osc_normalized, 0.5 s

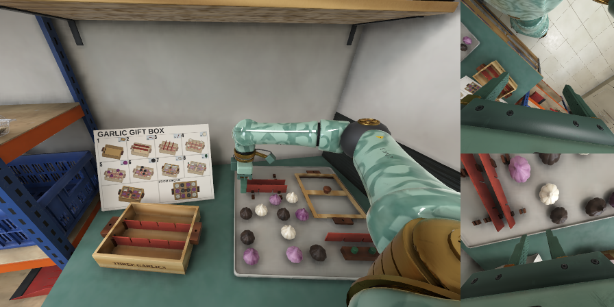R 498 -405 98, 0 0 -100, -74 67 0, 36. L 311 155 417, 0 0 -100, 0 100 0, 110. Base. Head -40 32. Camera 160 -58 534, 65 -55 -53, -65 -76 0

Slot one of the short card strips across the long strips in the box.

[-0.095, -0.607, -0.059, -0.001, -0.009, 0.017, 0.34, 0.000, 0.000, 0.000, 0.000, 0.000, 0.000, -1.00, 0.000, 0.000, 0.000, 0.000, 0.000]
